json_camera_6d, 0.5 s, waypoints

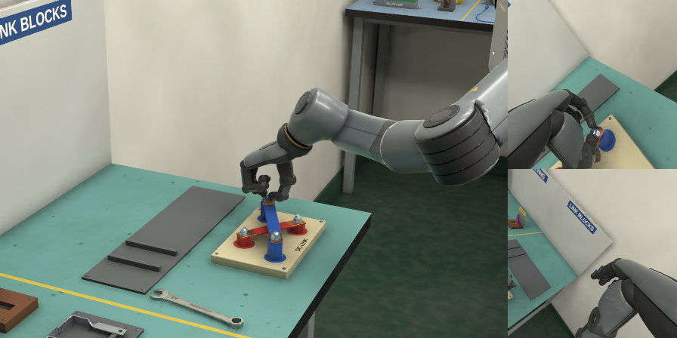R 96 -397 1627, -2 92 39, -100 -5 8, 96, tips 17 -13 122, 29 106 124, 6 107 125, -18 107 121. L 23 57 1569, -2 92 38, 88 19 -43, 0, tips 16 -34 107, 25 -57 109, 6 -44 71, -13 -41 63. Camera 719, 2 -92 -39
{"right": {"position": [0.096, -0.397, 1.627], "rotation": [-0.091, 0.386, -0.918, -0.996, -0.055, 0.075], "gripper": 0.096, "thumb": [0.017, -0.013, 0.122], "index": [0.029, 0.106, 0.124], "middle": [0.006, 0.107, 0.125], "ring": [-0.018, 0.107, 0.121]}, "left": {"position": [0.023, 0.057, 1.569], "rotation": [0.470, -0.332, 0.818, 0.882, 0.194, -0.428], "gripper": 0.000, "thumb": [0.016, -0.034, 0.107], "index": [0.025, -0.057, 0.109], "middle": [0.006, -0.044, 0.071], "ring": [-0.013, -0.041, 0.063]}}

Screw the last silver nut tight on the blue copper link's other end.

{"right": {"position": [0.096, -0.397, 1.627], "rotation": [-0.091, 0.386, -0.918, -0.996, -0.054, 0.076], "gripper": 0.096, "thumb": [0.017, -0.013, 0.122], "index": [0.029, 0.106, 0.124], "middle": [0.006, 0.107, 0.125], "ring": [-0.018, 0.107, 0.121]}, "left": {"position": [0.022, 0.058, 1.571], "rotation": [0.878, -0.164, 0.449, 0.478, 0.342, -0.809], "gripper": 0.000, "thumb": [0.018, -0.040, 0.105], "index": [0.024, -0.052, 0.106], "middle": [0.006, -0.044, 0.071], "ring": [-0.013, -0.041, 0.063]}}
